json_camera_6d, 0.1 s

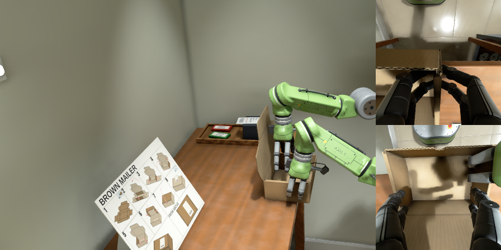R 363 127 1573, 13 92 38, -36 40 -84, 126, tips 18 -74 146, 18 74 147, -18 74 147, -18 -74 147. L 377 246 1481, -5 90 44, -36 40 -85, 3, tips 19 9 143, 18 -10 143, -18 -10 144, -18 9 143. Base. Camera 1638, -12 -92 -38
{"right": {"position": [0.363, 0.127, 1.573], "rotation": [0.926, 0.028, -0.377, -0.356, 0.402, -0.844], "gripper": 0.126, "thumb": [0.018, -0.074, 0.146], "index": [0.018, 0.074, 0.147], "middle": [-0.018, 0.074, 0.147], "ring": [-0.018, -0.074, 0.147]}, "left": {"position": [0.377, 0.246, 1.481], "rotation": [0.932, 0.199, -0.303, -0.359, 0.395, -0.845], "gripper": 0.003, "thumb": [0.019, 0.009, 0.143], "index": [0.018, -0.010, 0.143], "middle": [-0.018, -0.010, 0.144], "ring": [-0.018, 0.009, 0.143]}, "base": [0.000, 0.000, 0.000]}

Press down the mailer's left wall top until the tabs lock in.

{"right": {"position": [0.335, 0.141, 1.543], "rotation": [0.927, 0.036, -0.374, -0.356, 0.397, -0.846], "gripper": 0.126, "thumb": [0.018, -0.074, 0.146], "index": [0.018, 0.074, 0.147], "middle": [-0.018, 0.074, 0.147], "ring": [-0.018, -0.073, 0.147]}, "left": {"position": [0.378, 0.246, 1.480], "rotation": [0.932, 0.201, -0.302, -0.360, 0.395, -0.845], "gripper": 0.000, "thumb": [0.019, -0.008, 0.134], "index": [0.018, 0.012, 0.131], "middle": [-0.018, 0.019, 0.126], "ring": [-0.018, -0.021, 0.124]}, "base": [0.000, 0.000, 0.000]}
